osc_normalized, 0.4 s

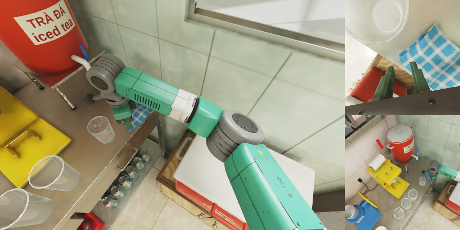R 537 -238 838, 0 0 -100, 76 -65 0, 30. Base. Camera 237 -61 1324, 29 -48 -83, -85 -52 0

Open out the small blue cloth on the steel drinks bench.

[0.002, 0.022, -0.180, 0.066, 0.047, -0.430, 0.45, 0.000, 0.000, 0.000]
